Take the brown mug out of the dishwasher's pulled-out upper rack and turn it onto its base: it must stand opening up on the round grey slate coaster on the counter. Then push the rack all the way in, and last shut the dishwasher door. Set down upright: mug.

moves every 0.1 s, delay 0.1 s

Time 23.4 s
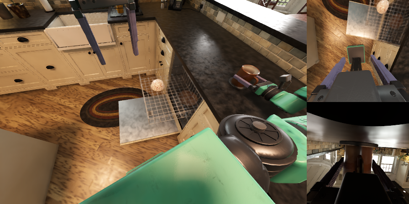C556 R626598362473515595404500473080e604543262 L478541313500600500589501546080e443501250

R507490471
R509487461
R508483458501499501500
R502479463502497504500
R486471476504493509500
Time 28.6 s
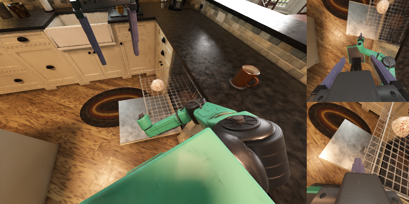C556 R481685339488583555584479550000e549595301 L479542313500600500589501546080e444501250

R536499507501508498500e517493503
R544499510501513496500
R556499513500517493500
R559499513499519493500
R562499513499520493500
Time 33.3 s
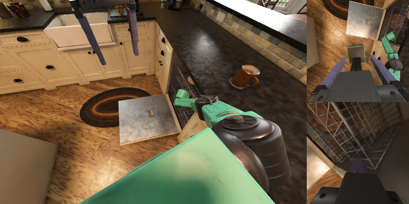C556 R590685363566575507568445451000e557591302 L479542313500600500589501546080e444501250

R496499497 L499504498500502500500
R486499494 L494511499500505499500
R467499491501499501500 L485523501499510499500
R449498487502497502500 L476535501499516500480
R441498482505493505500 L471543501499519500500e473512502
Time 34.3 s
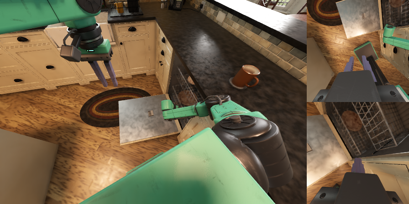C556 R549684350548582531586464463000e568588300 L460573315500600495600500501020e425511252

R434500472500484515500 L480547504502518500500
R434500472498484514500 L490547507505515500500
R436500471496484513500 L503548511509513499500
R437499470494485512500e485507501 L514548514512511498500e497516507
R441496466495486510500e484507501 L520548515514509497500e500515509
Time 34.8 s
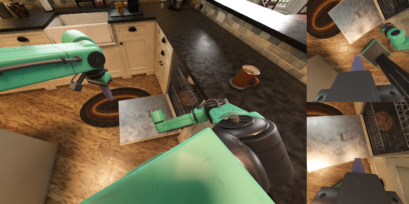C556 R513685335514591540599489491000e566591298 L452600319501600501595500469000e417522255

R448492462498487508500e486508498 L521548516515508496500e501518510
R457486455503488509500e493509493 L522548516515508496500
R465481449507489510500e499510489 L522547516514509496500
R469478445508489512500e500511487 L521547512513507495500e498537510
R470477444508489513500e499511486 L518547508512503495500e493548505
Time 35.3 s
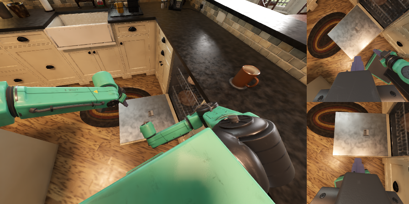C556 R488680316490591539599504514000e561596296 L462625327508597522589503455000e419533261

R469477443506489514500e497511486 L511548499509495496500e491554499
R469477442504489515500e497511486 L504549489505487497500
R469476442502488517500e496510487 L499549482502481497500
R470476442500487518500e495509488 L497548478501478497500e498550487
R470477440497486517500e494508489 L496548477500478497500e500554480
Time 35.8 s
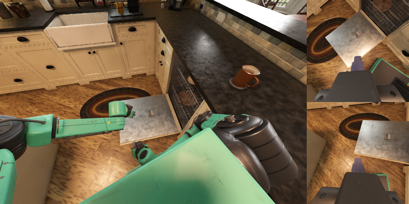C556 R469666282455578543588530538000e559602288 L469655325511592537594503466000e416559261

R470477439494486517500e491507490 L495549476500478497500e505550480
R470477441492486517500e490506492 L495548476500478498500
R472478443491486516500e489506494 L496546478501479498500
R479482454492488512500e490504496 L498536482501484498500
R487489469494491507500 L498523487500489499500
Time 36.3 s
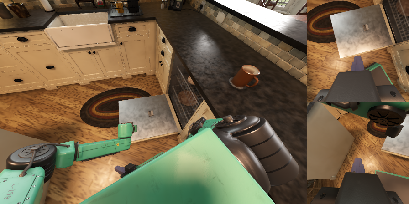C556 R452653250424562519562559552000e554606283 L466682313499592539600498507000e419585252

R493494484496495504500 L499512493500494499500
hold
R500499499
hold
hold
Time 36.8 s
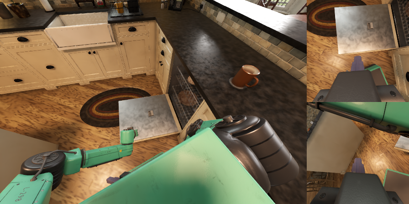C556 R448650241418557509553567553000e552607282 L466689310497592538598496517000e422590249

hold
hold
L500498500
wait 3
R500502499 L501501499
R500505499e499505501 L501505499e501505501
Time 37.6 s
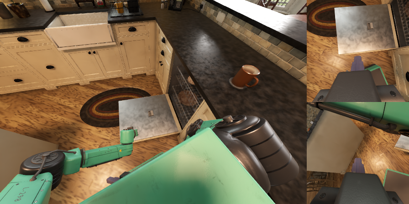C556 R448650241418557509553567553000e552607282 L466688310497592538598496517000e422589249

R500509499e499511501 L500509499e500511501
R500514500e500515501 L500514500e500515500
R500518500e500518500 L500518500e501519500
R501522500e500520500 L501522499e502522500
R501524499e500521499 L501524499e503523500
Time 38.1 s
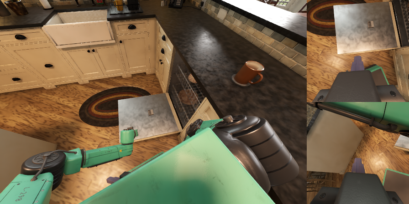C556 R448651241418557509553567553000e551606282 L466689310497592538598496517000e422589249

R501523499e500520499 L500523499e502522500
R500520499e500520500 L500520499e501520500
R500519499e500520500 L500518500e500520500
R500518499e500520501 L500517500e500520500
R500519500e500520501 L501519499e500520500
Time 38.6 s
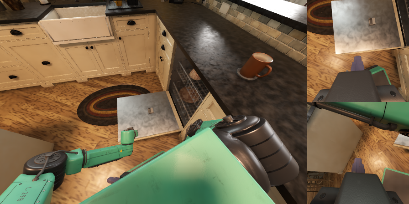C556 R448652241418557509553567553000e551607282 L466690310497592538598496517000e423590249

R500520500e500520500 L501520500e501520501
R501519500e500520500 L501519500e500520501
R501520499e500520500 L500519499e500520500
R500520499e500520500 L500519499e500520500
R500519499e500520500 L500519500e501520500
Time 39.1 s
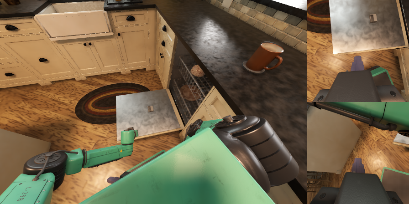C556 R448652241418557509553567553000e551606282 L466690310497592538598496517000e423589249

R500518500e500520500 L500518500e500520500
R501519500e500520500 L500519499e500520500
R501519499e500520501 L500518499e500519501
R500519499e500520501 L500518500e500520501
R500520499e500520500 L500520500e501521500
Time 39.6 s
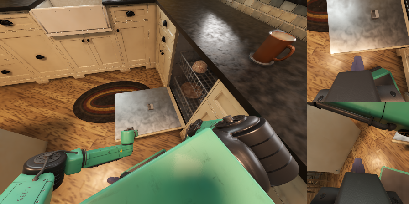C556 R448652241418557509553567553000e551606282 L466690310497592538598496517000e422589249

R500519500e500520500 L500520499e501521500
R500519500e500520500 L501518499e500520500
R500520500e500520500 L500519500e500520500
R501520499e500520500 L500520500e501520501
R501519499e500520500 L501519499e501520501
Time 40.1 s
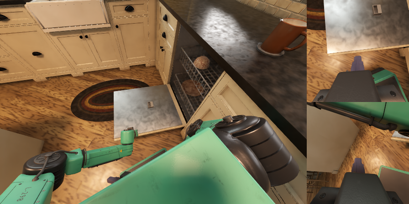C556 R448652242418557509553567553000e551606282 L466690310497592538598496517000e422589249

R500516500e500520501 L500516500e499519500
R500512500e500519502 L500512500e497516501
R500507499e500512501 L500507500e498510501
R500503499
hold
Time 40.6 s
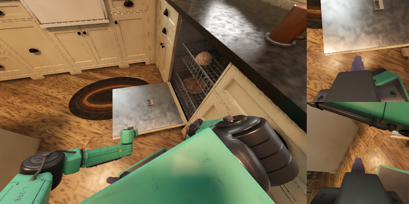C556 R448650241418557509553567553000e551607282 L466688310497592538598496517000e421589249

L500500499
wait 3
R501502500e500503500 L500502500e501503501
R501507500e500507500 L500507500e501508501
R500511500e500512500 L500511500e500512500
R500515499e500516500 L501515499e500516500
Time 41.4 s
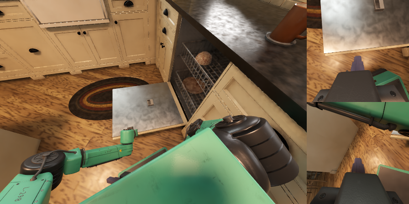C556 R448650242418557509553567553000e551607282 L466688310497592538598496517000e422589249

R500520499e500519500 L500519499e501520500
R500524499e500520499 L500523500e503522500
R500524500e500520499 L500524500e504523500
R500521500e500520500 L501521499e502521500
R501519500e500520501 L501519500e500520500
